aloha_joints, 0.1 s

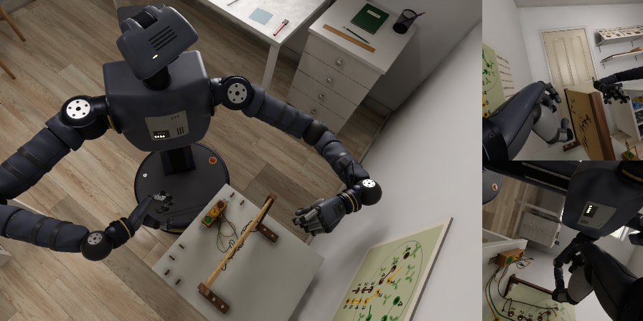R joints 84 56 -88 116 -23 57 26, 379 -35 939, 21 90 -38, -97 24 3, 21, tips 17 22 106, 17 72 107, 7 44 74, -10 40 66, -21 39 60. L joints 47 56 -18 83 143 -78 -38, 508 270 1040, -11 -82 -57, -41 56 -72, 21, tips 16 -22 107, 17 -72 107, 6 -44 74, -10 -40 66, -21 -39 60. Torso joints 549. Base. Camera 645 14 1791, -40 20 -89, 28 96 9
[0.813, 0.980, -0.316, 1.456, 2.489, -1.361, -0.668, 0.22, 0.016, -0.022, 0.107, 0.017, -0.072, 0.107, 0.006, -0.044, 0.074, -0.010, -0.040, 0.066, -0.021, -0.039, 0.060, 1.468, 0.981, -1.527, 2.028, -0.407, 1.001, 0.446, 0.21, 0.017, 0.022, 0.106, 0.017, 0.072, 0.107, 0.007, 0.044, 0.074, -0.010, 0.040, 0.066, -0.021, 0.039, 0.060, 0.549, 0.000, 0.000, 0.000]

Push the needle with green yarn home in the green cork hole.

done
